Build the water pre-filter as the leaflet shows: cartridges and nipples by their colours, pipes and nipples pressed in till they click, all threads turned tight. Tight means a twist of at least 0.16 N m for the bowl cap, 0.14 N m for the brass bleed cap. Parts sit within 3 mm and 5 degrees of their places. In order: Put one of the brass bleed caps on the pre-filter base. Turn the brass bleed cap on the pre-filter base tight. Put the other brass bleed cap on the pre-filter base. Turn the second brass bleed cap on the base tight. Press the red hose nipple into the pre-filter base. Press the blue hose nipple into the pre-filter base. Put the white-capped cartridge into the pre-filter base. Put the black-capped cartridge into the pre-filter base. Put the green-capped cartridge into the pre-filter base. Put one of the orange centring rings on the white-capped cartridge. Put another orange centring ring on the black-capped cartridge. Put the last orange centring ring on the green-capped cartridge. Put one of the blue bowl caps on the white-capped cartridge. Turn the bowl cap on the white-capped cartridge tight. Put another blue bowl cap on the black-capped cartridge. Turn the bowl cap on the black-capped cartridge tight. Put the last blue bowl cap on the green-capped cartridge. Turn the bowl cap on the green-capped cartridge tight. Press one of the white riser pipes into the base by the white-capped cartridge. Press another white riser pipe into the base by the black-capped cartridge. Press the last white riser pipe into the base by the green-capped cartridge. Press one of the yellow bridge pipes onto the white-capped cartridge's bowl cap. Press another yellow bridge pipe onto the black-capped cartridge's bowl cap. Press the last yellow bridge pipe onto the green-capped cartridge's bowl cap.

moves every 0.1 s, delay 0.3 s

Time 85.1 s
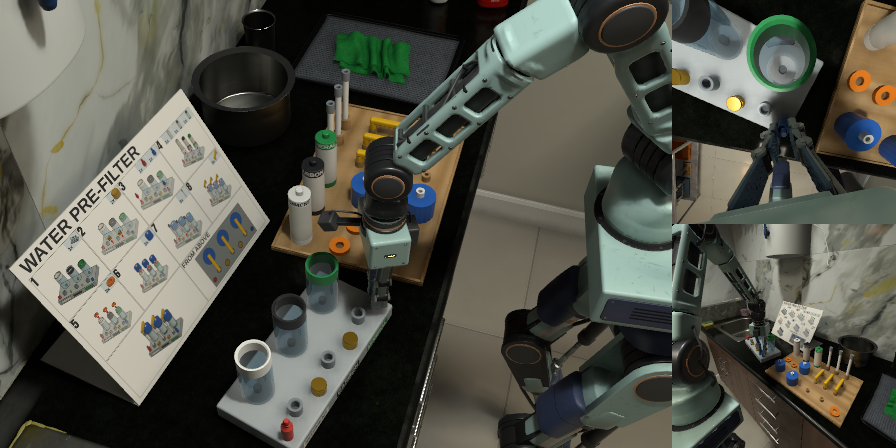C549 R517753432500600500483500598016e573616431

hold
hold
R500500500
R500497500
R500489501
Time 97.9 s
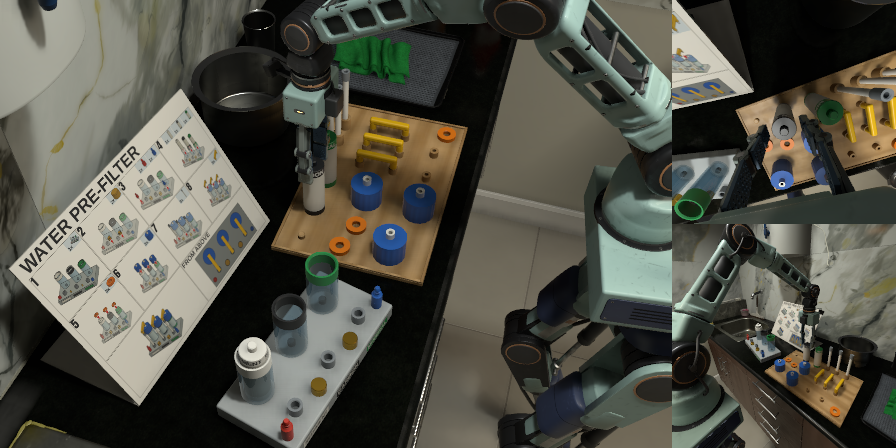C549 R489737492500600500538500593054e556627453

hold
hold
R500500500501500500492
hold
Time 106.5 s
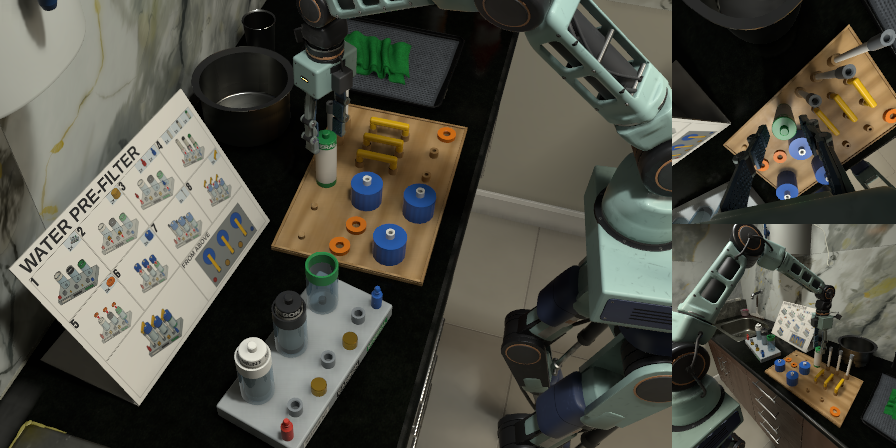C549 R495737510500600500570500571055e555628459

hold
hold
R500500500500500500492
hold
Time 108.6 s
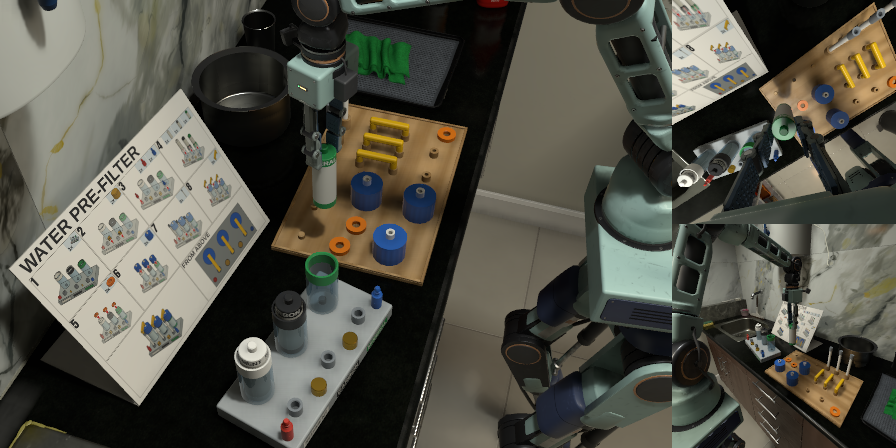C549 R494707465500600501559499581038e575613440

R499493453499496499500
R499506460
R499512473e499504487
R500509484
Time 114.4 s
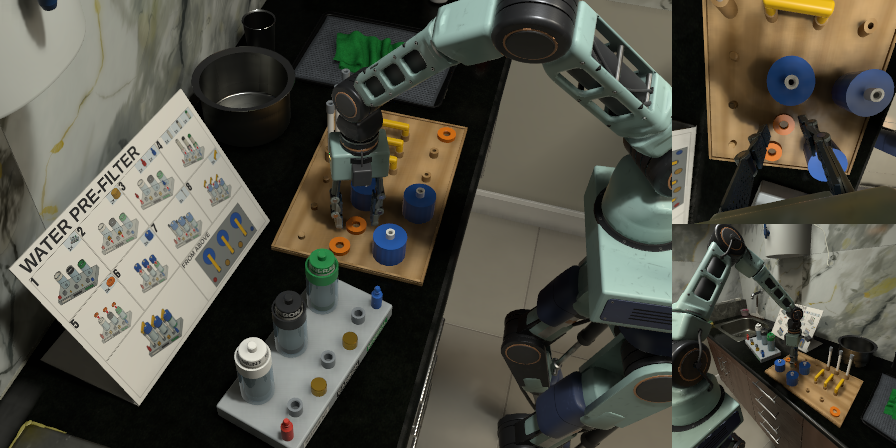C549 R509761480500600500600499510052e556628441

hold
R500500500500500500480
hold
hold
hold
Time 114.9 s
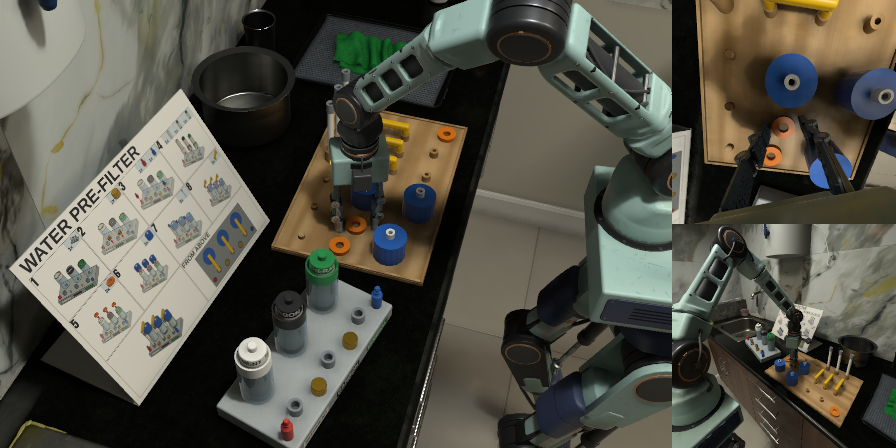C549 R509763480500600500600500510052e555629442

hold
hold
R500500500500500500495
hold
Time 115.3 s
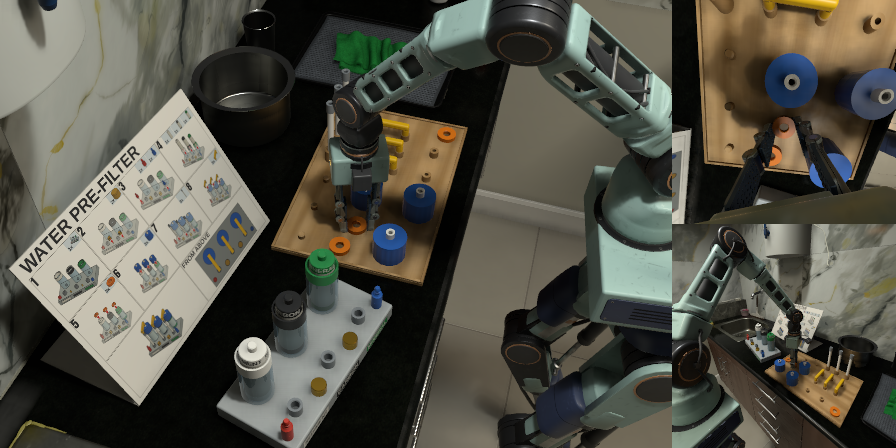C549 R509763480500600500600500510035e555629442

hold
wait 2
R500492500
R498483498500499500500
R493471491500496500500
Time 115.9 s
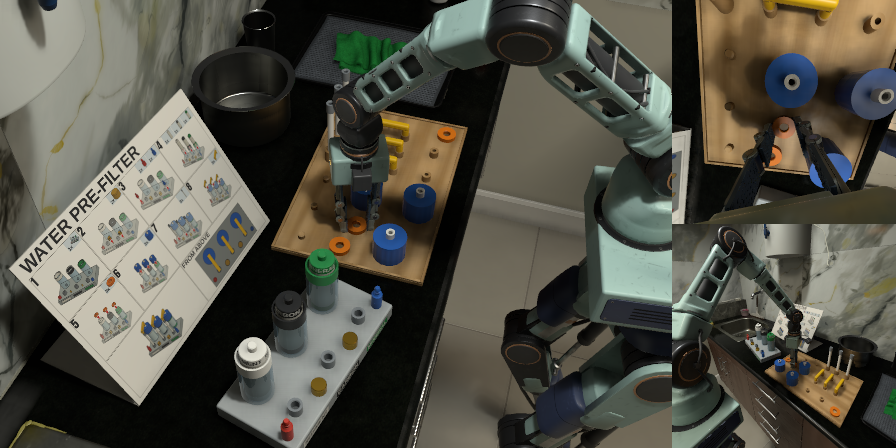C549 R509763480500600500600500510035e555629442

R485462482500493500500
R474462470500489500500e512492482
R466466460500485500500
R463468452500483499500
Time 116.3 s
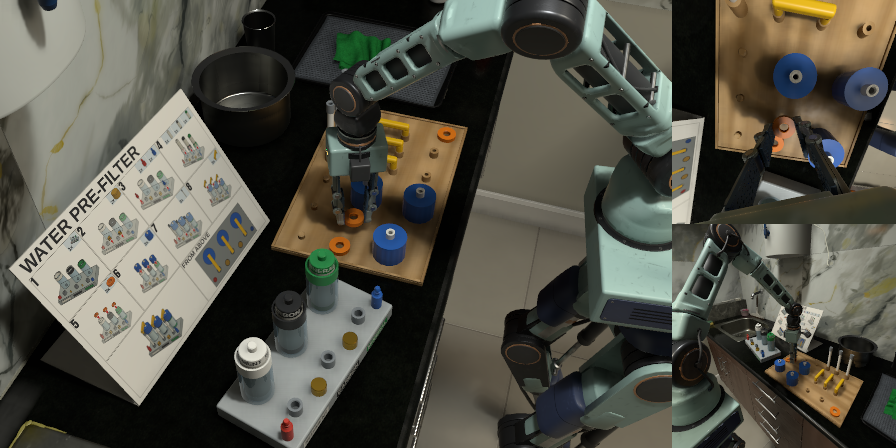C549 R506751476500600500599500516035e561623439

R465468450500482500500
R468469449499482500500
R472469447499482500500
R476468445499482500500
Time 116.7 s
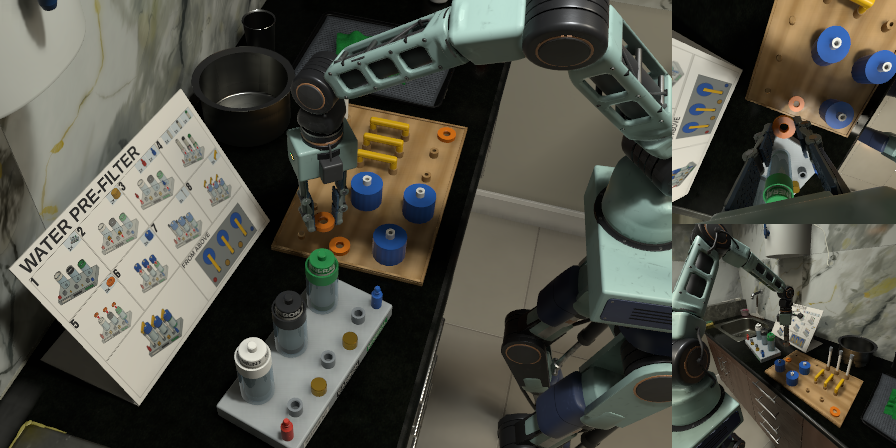C549 R490736456500600501592499540035e563623431

R481468443499482500500
R485468442499482501500
R488471441500483501500
R488478438500484500500e494515481
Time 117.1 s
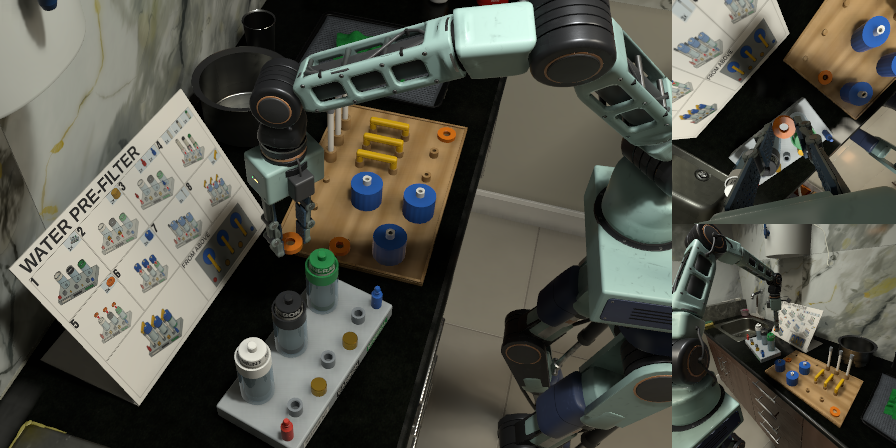C549 R480721432501600500577500564035e563625426

R488490439499486499500e488522480
R487510448499490500500
R487524461499495500500
R491524475499498500500
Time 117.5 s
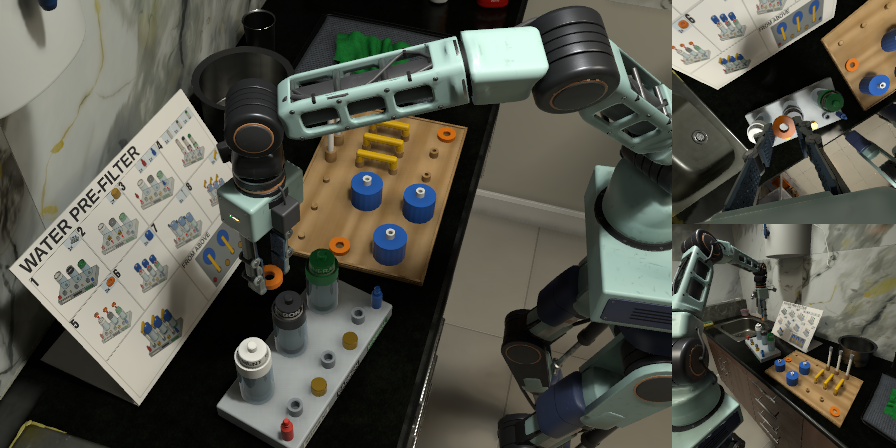C549 R475712405501600500559499580035e560631418

R494517486
R497508495
R499503499
hold
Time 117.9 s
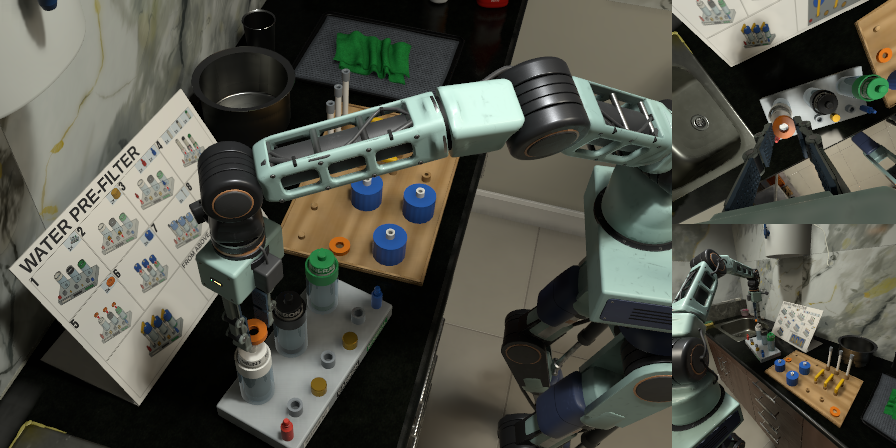C549 R471721393501600500555500583035e555641413

hold
R500504501
R499508502
R499510501
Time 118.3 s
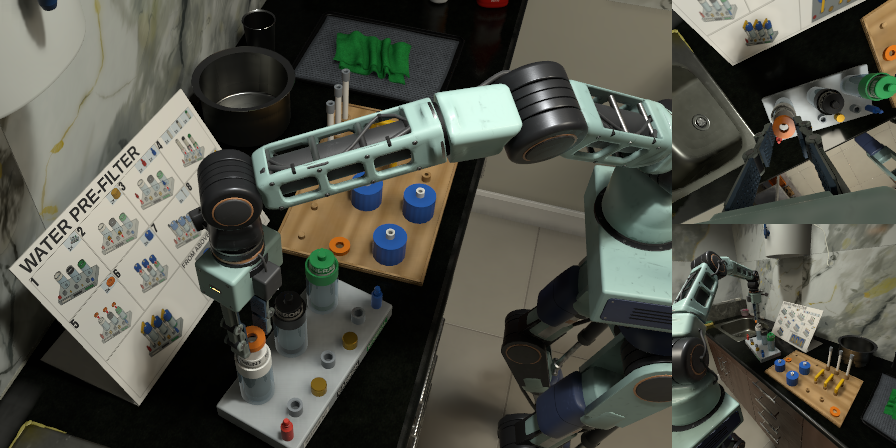C549 R470721393501600499555500583035e555641413

R500509500
R501509500
R500508500
hold
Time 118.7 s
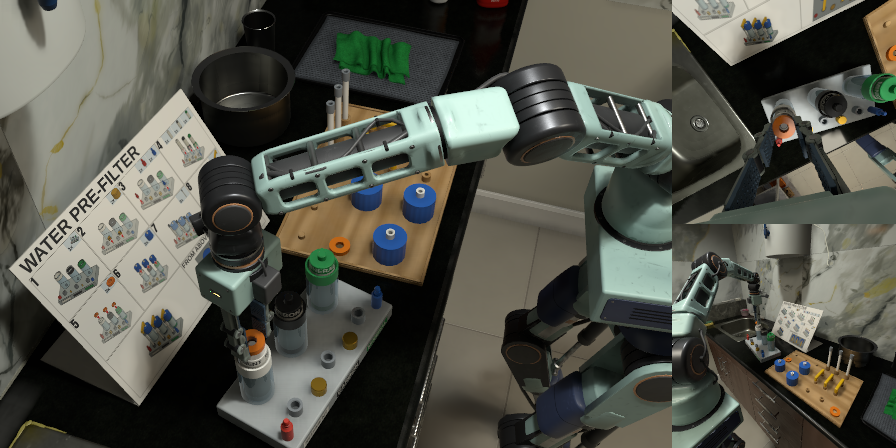C549 R470725393501600499556500583035e554642413

R500501500
hold
hold
R500500500500500500517
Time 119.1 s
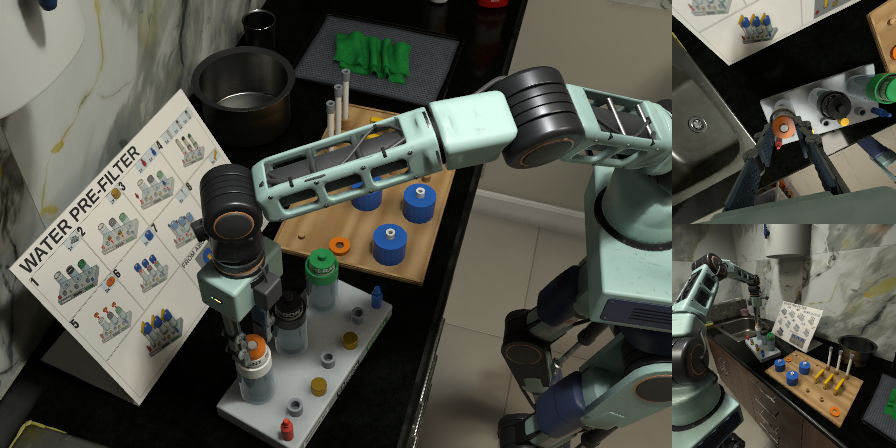C549 R470727393501600499556500583035e554642413

hold
hold
hold
hold
hold
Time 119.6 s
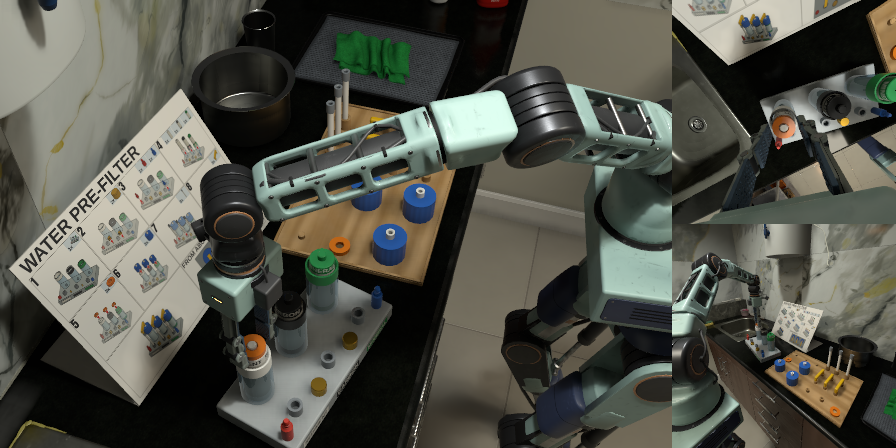C549 R470727393501600499556500583052e554642413

R500497500
R500491500
R502483504500501500500
R504477511500504500500
R509481523500510500500
R516492538500517500500
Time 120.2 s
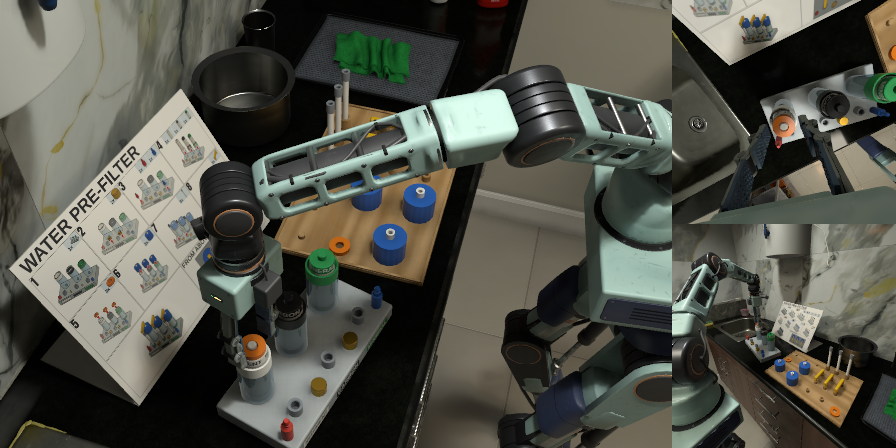C549 R470725393501600499556500583052e555641413

R521500549500522500500
R523502555500525500500e521474511
R524503557500526500500
R524503557501526500500
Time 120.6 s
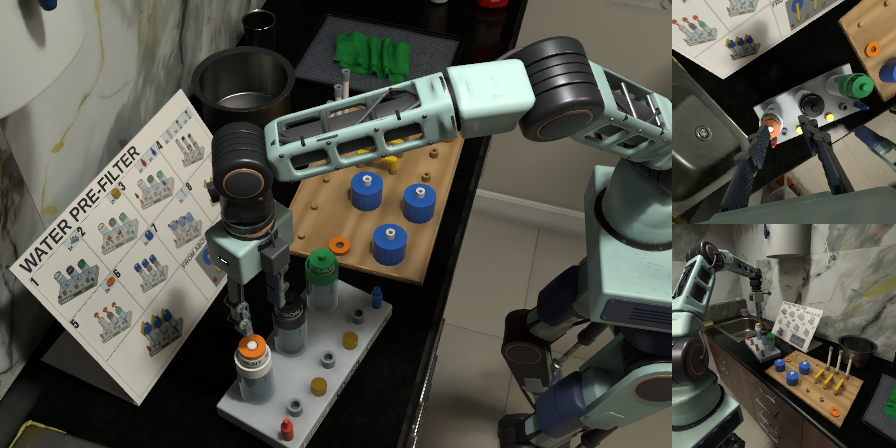C549 R476719406500600499571500571052e562630418

R524506558501525500500
R523511557501524499500
R522519554501522499500
R520528549501519500500
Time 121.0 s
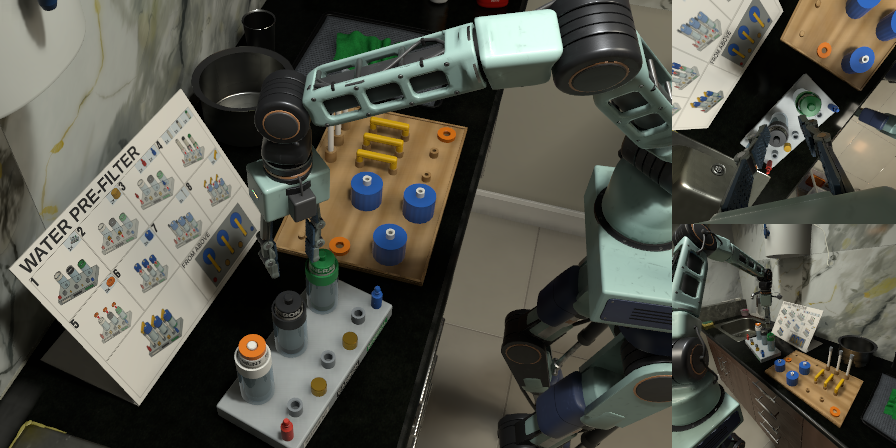C549 R486720431499600499593501538052e570620424

R519536545501516500500
R516543539500512500500e483511506
R512545530500508500500
R509543521501504500500
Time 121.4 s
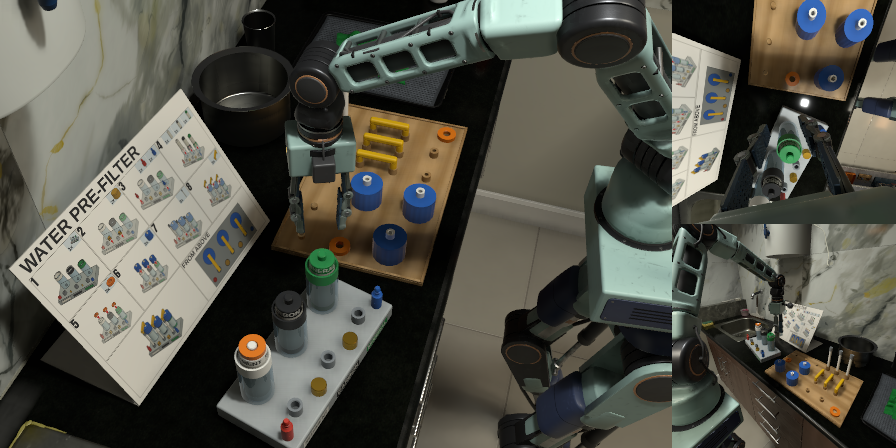C549 R495730454499600499600501506052e568619430

R506534514501502500500
R503522507
R501512503
hold
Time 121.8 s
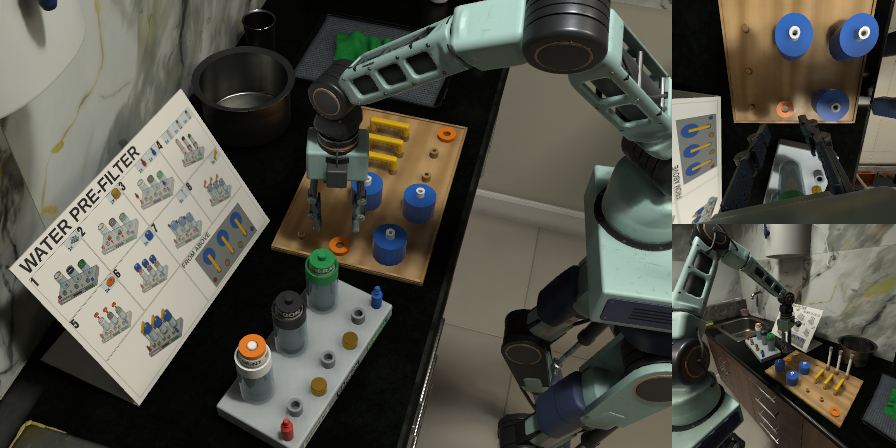C549 R501749466500600500600500496052e560626432

hold
hold
hold
R501504501
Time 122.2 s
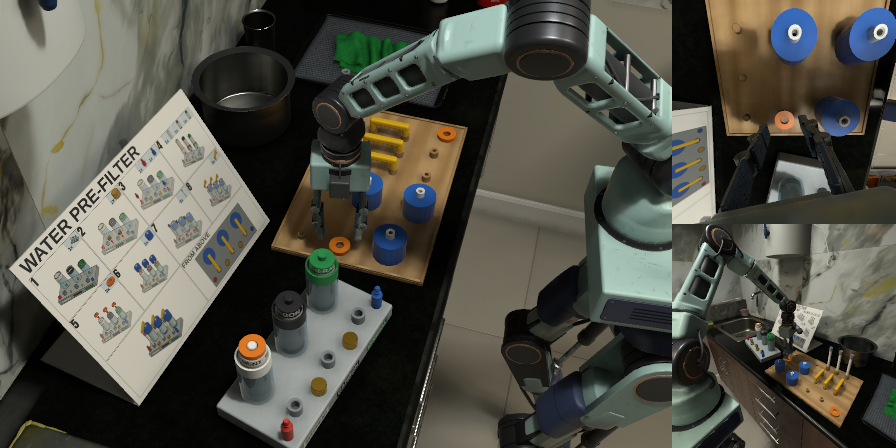C549 R501754468500600500600500495052e558627433

R501509501
R500515500500500499500
R500518500
R500516500
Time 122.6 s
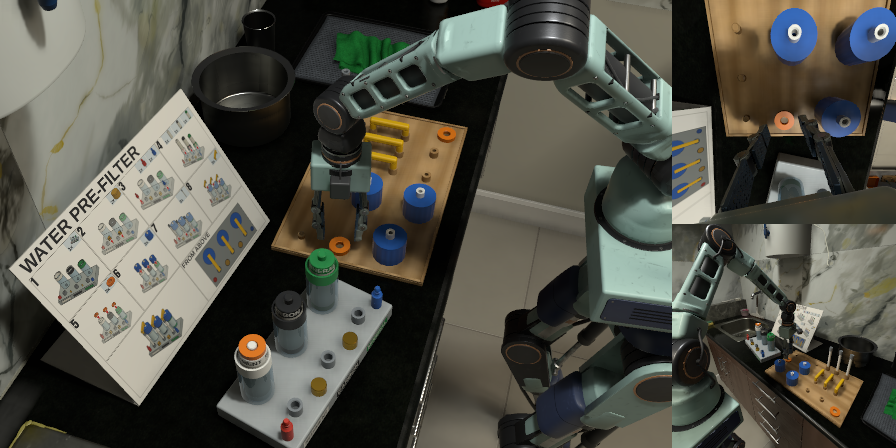C549 R501756468499600500600500495052e558628433

R500511500
R500505500
hold
hold
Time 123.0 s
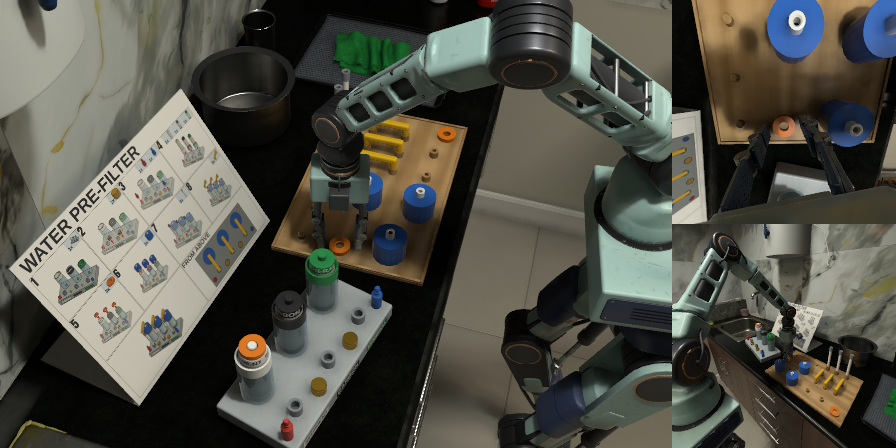C549 R501762468501600500600499495052e554631433

R500500500500500500479
hold
hold
hold
hold
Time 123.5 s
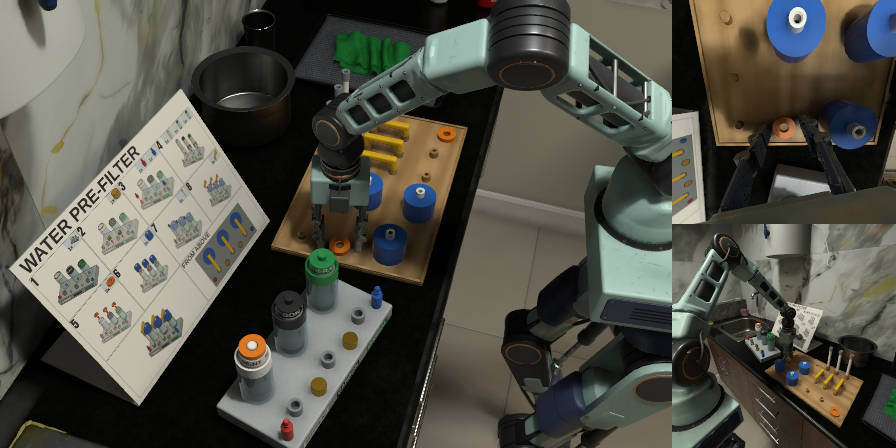C549 R501763468500600500600500495050e554632433

hold
R500500500500500500493
R500500500500500500504
hold
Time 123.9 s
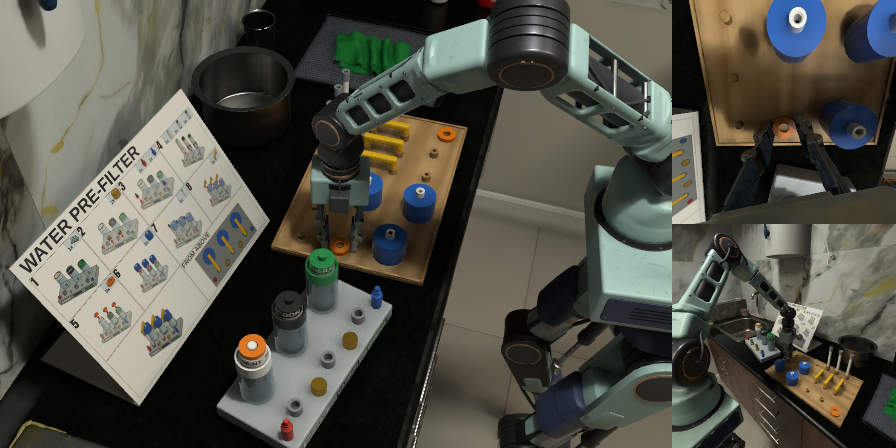C549 R501763468500600500600500495037e554632433

hold
hold
hold
R500493500
